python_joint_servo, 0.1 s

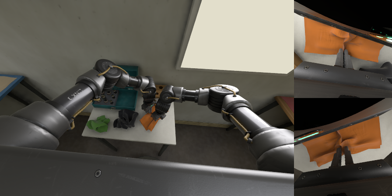R joints 64 9 -100 84 -65 -27 113, 460 -39 16, 9 9 -99, 73 -68 0, 11. L joints 77 -5 -126 64 -50 5 36, 508 18 14, -5 -6 -100, -79 62 0, 3. Torso joints 877. Base. Head 5 55. Camera 121 6 742, 57 5 -82, 9 -100 0
right.servo_j([1.111, 0.153, -1.751, 1.458, -1.139, -0.476, 1.979])
right.gripper.move(0.011)
left.servo_j([1.336, -0.087, -2.198, 1.124, -0.881, 0.092, 0.635])
left.gripper.move(0.003)
torso.move(0.877)
base.move(0.000, 0.000, 0.000)
head.move(0.086, 0.959)

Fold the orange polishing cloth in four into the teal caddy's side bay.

right.servo_j([1.110, 0.149, -1.752, 1.448, -1.140, -0.472, 1.976])
right.gripper.move(0.017)
left.servo_j([1.332, -0.092, -2.201, 1.115, -0.882, 0.094, 0.635])
left.gripper.move(0.000)
head.move(0.087, 0.959)
